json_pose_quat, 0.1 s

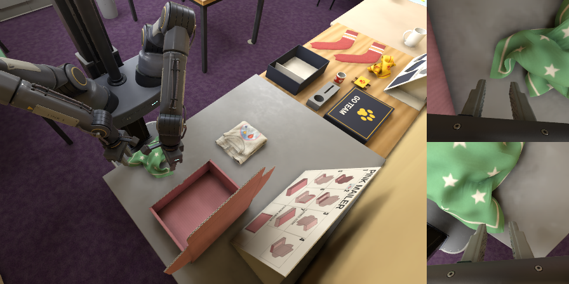R 351 -192 47, 6 6 -100, 65 -76 0, 30. L 491 -85 63, -3 -15 -99, -96 26 -2, 32. Base. Camera 889 -253 832, -39 39 -83, 69 73 2
{"right": {"position": [0.351, -0.192, 0.047], "rotation": [0.015, -0.936, -0.348, -0.040], "gripper": 0.030}, "left": {"position": [0.491, -0.085, 0.063], "rotation": [0.058, 0.605, -0.793, 0.054], "gripper": 0.032}, "base": [0.000, 0.000, 0.000]}

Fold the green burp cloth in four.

{"right": {"rotation": [0.015, -0.937, -0.348, -0.040]}, "left": {"position": [0.490, -0.097, 0.053], "rotation": [0.040, 0.592, -0.804, 0.033], "gripper": 0.029}}
